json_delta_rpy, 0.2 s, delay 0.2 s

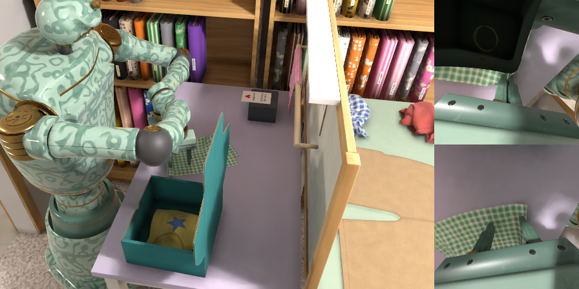R 384 42 30, -1 0 -100, -93 -38 1, 53. L 324 127 22, 6 -5 -100, -93 -38 -3, 4. Base. Camera 663 -865 944, -12 74 -66, 99 16 0

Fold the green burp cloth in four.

{"right": {"position": {"x": 0.4, "y": 0.0, "z": -0.8}}, "left": {"grip": 0.01}}
